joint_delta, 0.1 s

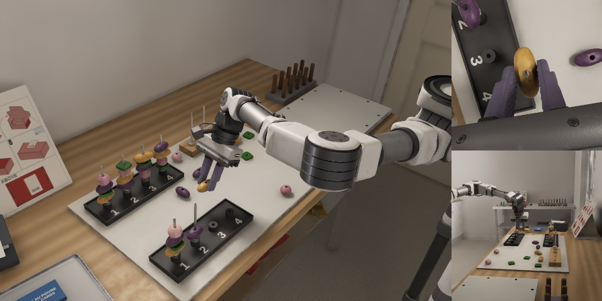R joints -68 100 99 112 -74 -90 61, 716 193 935, 12 41 -91, 96 -27 0, 24. Torso joints 671. Base. Camera 304 924 1643, 36 -73 -58, -88 -47 5

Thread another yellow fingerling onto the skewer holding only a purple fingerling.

R445530470491469501552497 B500500500
